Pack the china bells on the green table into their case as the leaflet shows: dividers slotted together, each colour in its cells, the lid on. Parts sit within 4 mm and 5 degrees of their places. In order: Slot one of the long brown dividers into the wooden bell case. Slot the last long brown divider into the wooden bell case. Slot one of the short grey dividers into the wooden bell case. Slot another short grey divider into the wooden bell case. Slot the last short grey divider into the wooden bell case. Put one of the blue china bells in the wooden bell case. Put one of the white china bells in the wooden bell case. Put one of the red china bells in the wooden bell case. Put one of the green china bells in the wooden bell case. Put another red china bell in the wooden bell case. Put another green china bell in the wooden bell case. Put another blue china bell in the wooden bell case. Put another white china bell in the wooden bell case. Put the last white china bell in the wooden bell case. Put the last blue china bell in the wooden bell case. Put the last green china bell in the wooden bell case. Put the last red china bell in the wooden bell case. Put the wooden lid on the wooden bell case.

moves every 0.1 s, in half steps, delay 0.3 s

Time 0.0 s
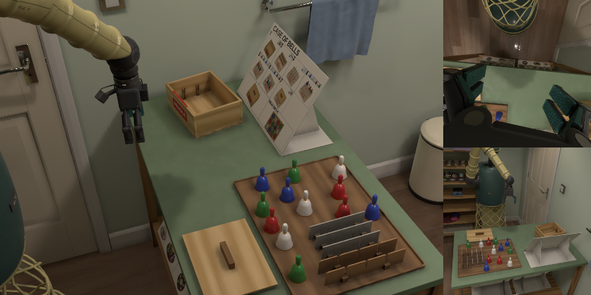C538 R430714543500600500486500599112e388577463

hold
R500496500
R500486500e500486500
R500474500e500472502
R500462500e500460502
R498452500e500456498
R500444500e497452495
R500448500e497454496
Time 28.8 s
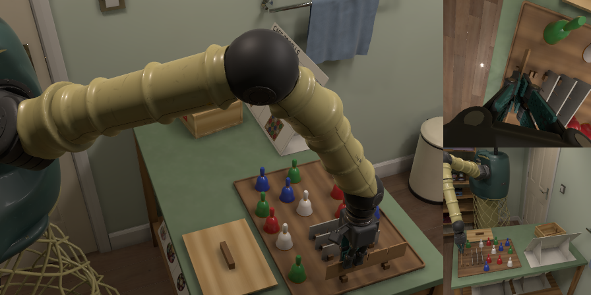C538 R566757464500600500468500595002e506600429

R453464588500474500500e490464539
R450484594500470500500e498476549
R449494597500470500500e501482555
R445498597502470500500
R445496597502470500500
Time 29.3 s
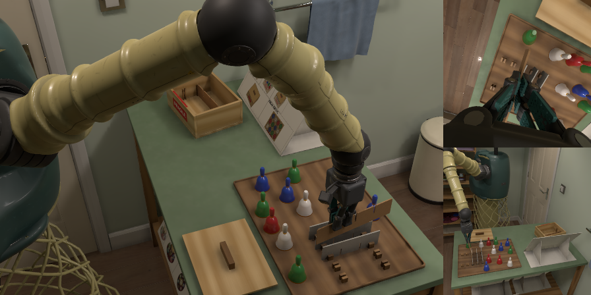C538 R556737481501600500451501587002e499584436

R445498597502470500500
R447500597502470500500e504496556
R446498595502470500500e503498554
R446498595502470500500e502498557
R447498597502470500500
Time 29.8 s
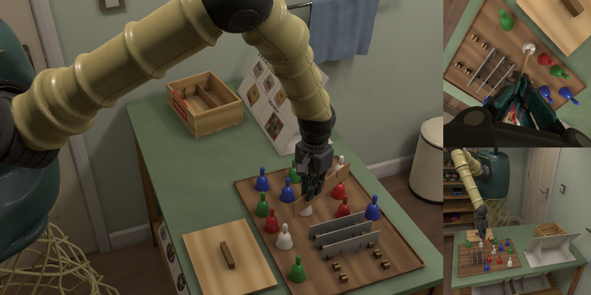C538 R543737505502600501430501572002e499581450

R445500597502470500500
R445498597502470500500
R447498597502470502500e500508557
R448498595502470502500e501512553
R448500595504470499500e498512558
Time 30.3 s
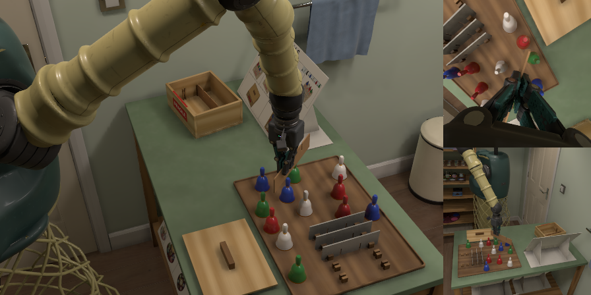C538 R529737531502600502413501549002e499580468

R447500597504470499500e496512560
R445498597502470500500e494514560
R445498597502470500500
R446500595502470502500
R446500595502470502500
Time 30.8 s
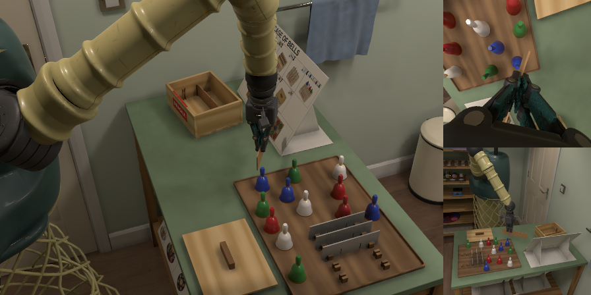C538 R515737557501600504403500523002e498582486

R446500595502470500500e494522559
R447498597502470500500
R447498597504470501500
R446500595502470502500
R446500595502472502500e490532559
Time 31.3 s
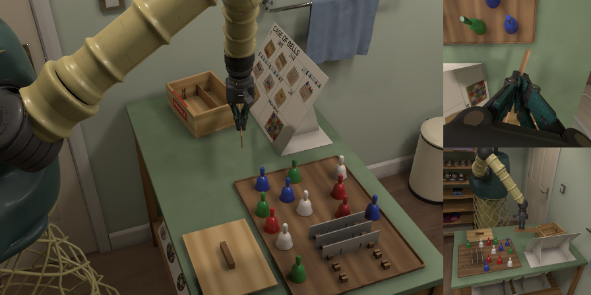C538 R501737583500600504400500495002e496587503

R447500597502472500500e490534557
R447500597504472499500
R446504595504476501500
R448508591502480502500
R455512579502486500500
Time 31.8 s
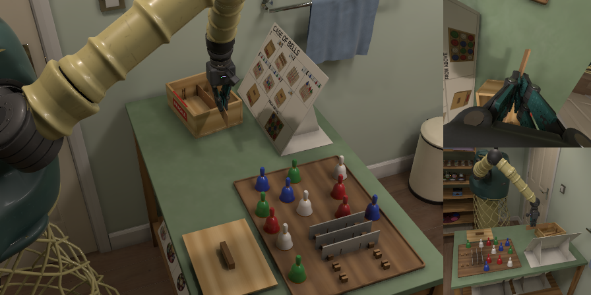C538 R486737609498600505405500467002e493595520

R465512565e479528547
R478508541502498500500
R490504519
R495500507
hold
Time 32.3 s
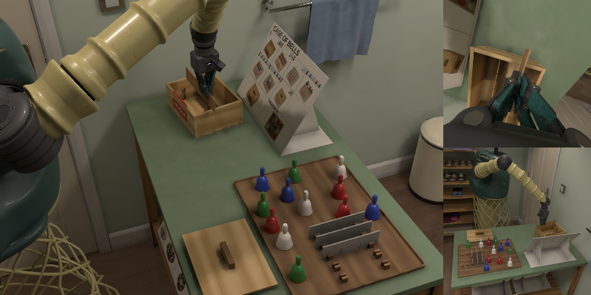C538 R473739633497600506412500453002e486605538

hold
hold
hold
hold
R500500498
